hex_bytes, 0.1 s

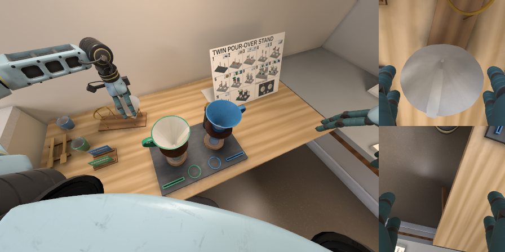R 433 320 158, 0 100 0, -63 0 77, 112, tips 19 -66 131, 19 66 132, -19 66 132, -19 -66 131. L -273 433 392, 0 100 -1, -40 1 92, 112, tips 18 65 132, 19 -66 131, -19 -66 131, -19 66 131. Base. Head 12 57. Camera 1342, 0 84 54, 100 0 0

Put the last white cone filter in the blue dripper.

8008008008008008000128008008008008008008008008008008008008008008008008008000008007BA80080084D8008008538008007BA800800800800800800
